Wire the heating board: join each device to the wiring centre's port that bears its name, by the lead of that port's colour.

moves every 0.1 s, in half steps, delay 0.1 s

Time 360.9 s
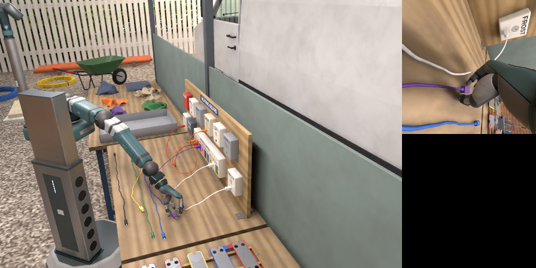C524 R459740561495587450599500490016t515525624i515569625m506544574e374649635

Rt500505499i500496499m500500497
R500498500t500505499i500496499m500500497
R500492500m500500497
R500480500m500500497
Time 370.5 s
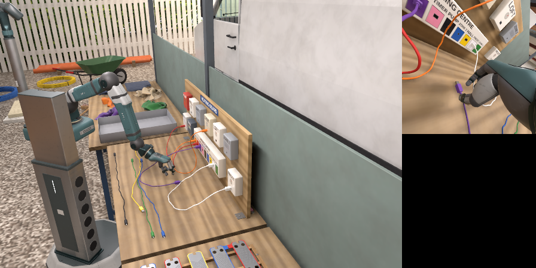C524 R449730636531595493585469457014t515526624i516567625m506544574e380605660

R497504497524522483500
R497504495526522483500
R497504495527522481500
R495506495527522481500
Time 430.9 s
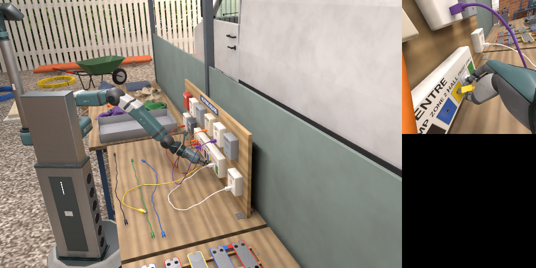C524 R501713634575555536537509408000t506538622i524555624m507545563e385627663

R481500494493498496500t511520493i496483492
R470500489493500496500t511514496i495490496
R466500487495502497500t511508499i495495498
R478500489497502497500i496493498
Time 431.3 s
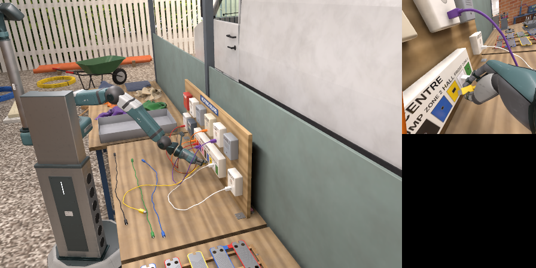C524 R496713633576555533538504407000t505537623i520557625m507545563e384624662

hold
Rt507511497
hold
hold
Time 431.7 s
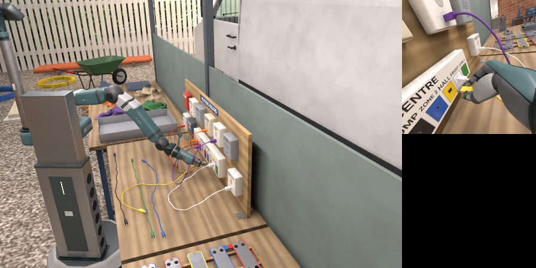C524 R494713632577555532537503407003t512534624i516560626m507545563e384623661

hold
hold
R510496508491494502500
R519492514487490505500t502511497i502488496
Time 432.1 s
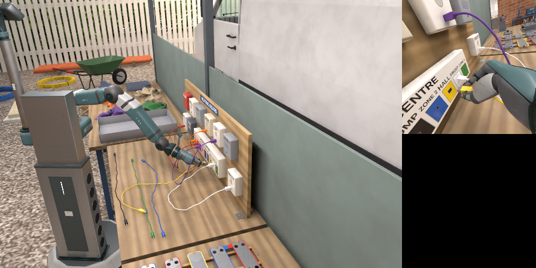C524 R494713632577555532537502407003t513534624i516560626m507545563e384623661

R522492513487490505500
R519494508489492502500
R511498504
R508502502
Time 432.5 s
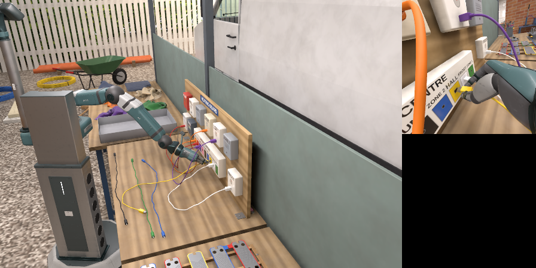C524 R499712634573560532544495410003t512534624i516560626m507545563e384625663

R506506499
R507506497
R507504497t503513496i502488496
R509502498t503516495i502486495
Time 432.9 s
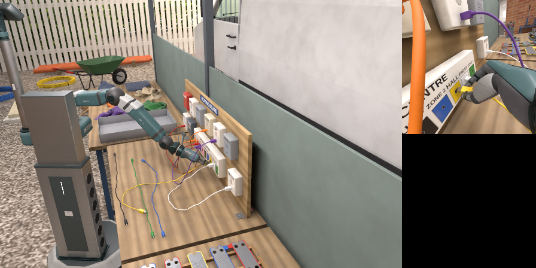C524 R500713634573560532543495410003t511534624i516559625m507545563e385626663

R510500502t505518494i503484494
R511498506t506520493i502482493
Rt508522492i503480492
Rt509524491i503478490
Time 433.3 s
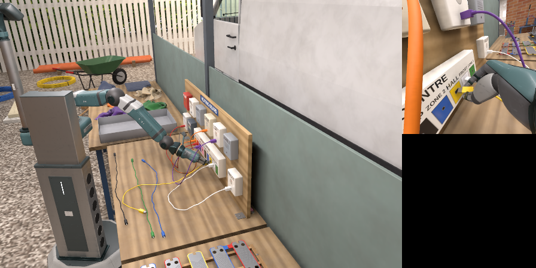C524 R500712634573560532544495410002t508535624i516559625m507545563e385627663

hold
R507500506t510523492
Rt511519494i499482493
Rt512520493i498480491
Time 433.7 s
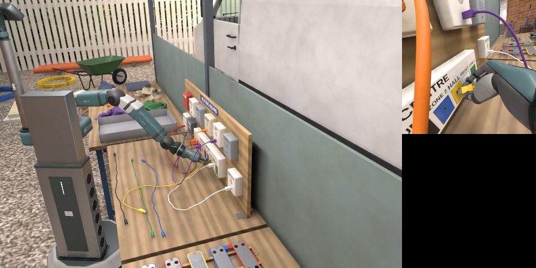C524 R501712634573560532544495410000t507538623i522557625m507545563e385627663

Rt510521492
Ri498478490
R500500500
R490502498506504499500
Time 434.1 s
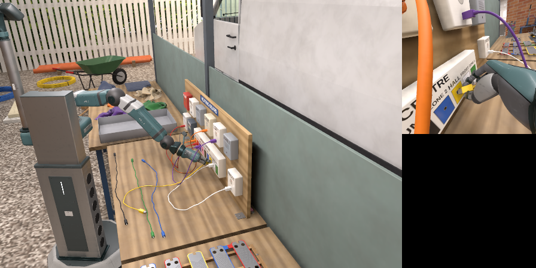C524 R501712634573560532544495410000t507538623i522558625m507545563e385627663

R479502493511508496500t510518494i497482492
R468500487513510497500t510511497i495489495
R466502487511510496500t509508499i494491497
R477500491507506497500t509509498
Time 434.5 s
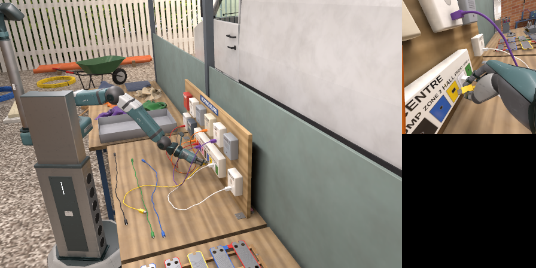C524 R495713632577555533538502408001t508536624i518559626m507545563e384623662

hold
Ri502488496
hold
hold
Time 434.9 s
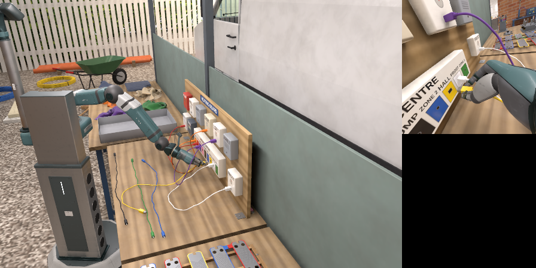C524 R494713632577555532537502407003t512535624i516560626m507545563e384623661

hold
hold
R508494512492494507500
R516488520485488511500
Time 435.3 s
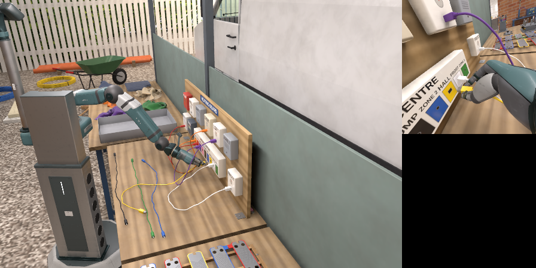C524 R495712632576557533539501408003t512534624i516560626m507545563e384622662

R519488518483486511500t503511497i501489496
R517490514486490507500
R510494508493494505500
Rt503511497i502490497
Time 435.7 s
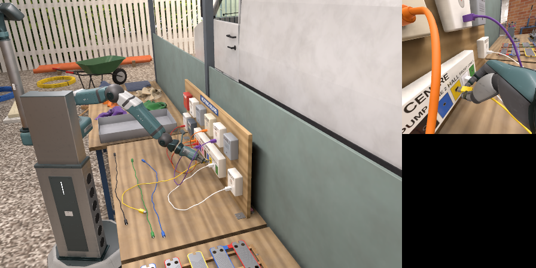C524 R498711635570564533545496411003t512534625i516560626m507545563e384622663

hold
hold
hold
hold
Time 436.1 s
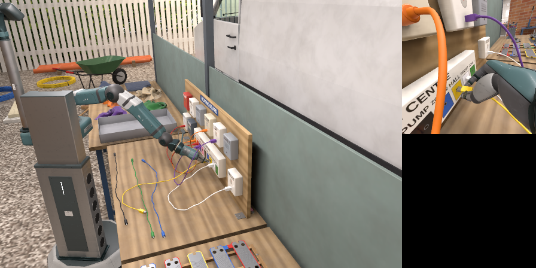C524 R498711635569564533546496411003t512534625i516560626m507545563e384622663

Rt503510497
R500500498
hold
hold
R500500500
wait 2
R502502500498498502500
R504504499497498505500
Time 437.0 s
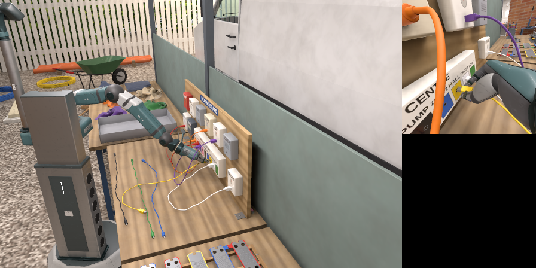C524 R498711635569564532546495411003t512534624i516560626m507545563e384623663

R505506497
R505506497
R505506497
R506504499
